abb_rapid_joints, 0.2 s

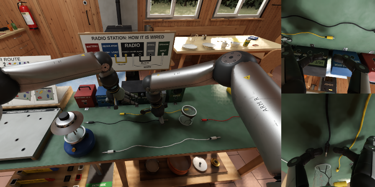R joints 103 13 -127 84 -69 6 151, 598 -169 18, 10 -25 -96, 99 14 7, 24, tips 0 -22 129, 23 101 131, 0 20 131, -23 101 131. L joints 100 21 -99 85 -73 -5 64, 650 67 126, 31 -8 -95, 2 100 -8, 24, tips 0 22 129, 23 -99 132, 0 -20 131, -23 -101 131. Torso joints 697. Base. Camera 141 -8 614, 77 -7 -64, -9 -100 0
T_ROB_R: MoveAbsJ [103.4,13.2,-126.8,83.8,-69.2,5.7,151.1], vmax, fine, tool0;
T_ROB_R: g_MoveTo 24.0;
T_ROB_R: Set_thumb [0.0,-21.9,128.9];
T_ROB_R: Set_index [23.0,100.7,131.0];
T_ROB_R: Set_middle [0.0,19.8,130.6];
T_ROB_R: Set_ring [-23.0,100.6,131.0];
T_ROB_L: MoveAbsJ [99.8,20.9,-99.4,85.5,-72.9,-4.8,64.2], vmax, fine, tool0;
T_ROB_L: g_MoveTo 24.2;
T_ROB_L: Set_thumb [0.0,21.9,128.6];
T_ROB_L: Set_index [23.0,-99.4,132.0];
T_ROB_L: Set_middle [0.0,-20.0,130.6];
T_ROB_L: Set_ring [-23.0,-101.1,130.6];
Set_torso [697.0];
Set_base [0.0,0.0,0.0];

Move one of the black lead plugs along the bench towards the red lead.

T_ROB_R: MoveAbsJ [101.8,13.2,-127.4,83.0,-68.0,4.5,150.1], vmax, fine, tool0;
T_ROB_R: g_MoveTo 24.3;
T_ROB_R: Set_thumb [0.0,-22.5,128.8];
T_ROB_R: Set_index [23.0,102.8,128.5];
T_ROB_R: Set_middle [0.0,20.1,130.8];
T_ROB_R: Set_ring [-23.0,103.5,128.1];
T_ROB_L: Set_thumb [0.0,22.1,128.5];
T_ROB_L: Set_index [23.0,-103.5,127.9];
T_ROB_L: Set_middle [0.0,-19.9,130.0];
T_ROB_L: Set_ring [-23.0,-103.5,127.9];
